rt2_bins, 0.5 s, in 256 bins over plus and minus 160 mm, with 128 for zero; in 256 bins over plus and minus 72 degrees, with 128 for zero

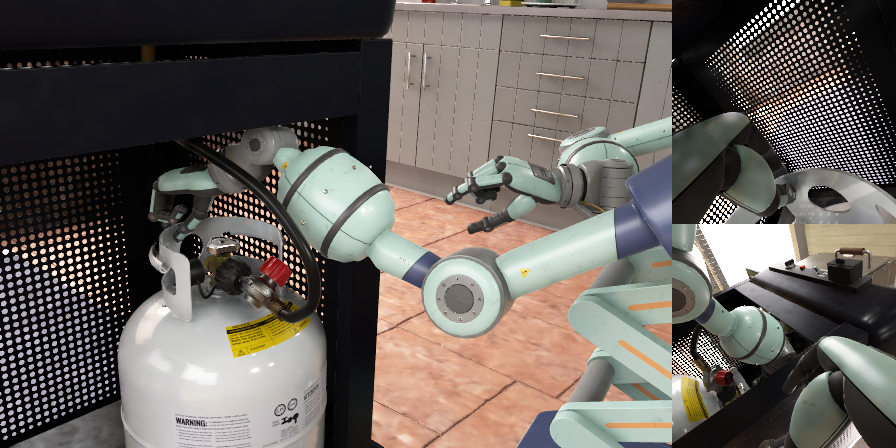R 407 110 634, 76 30 -57, 29 62 72, 36, tips 15 12 124, 15 81 125, 6 44 74, -10 40 66. L 764 337 587, 32 3 -95, -90 -30 -31, 0, tips 15 -43 123, 16 -56 125, 6 -44 73, -10 -40 65. Camera 67 973 922, 52 -79 -32, -83 -55 3

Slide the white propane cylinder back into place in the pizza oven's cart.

0 128 128 128 128 128 128 160 128 128 128 128 128 128 128 128 128 128 128 128 131 126 128 127 128 127 255 130 119 121 130 137 120 128 128 125 128 128 125
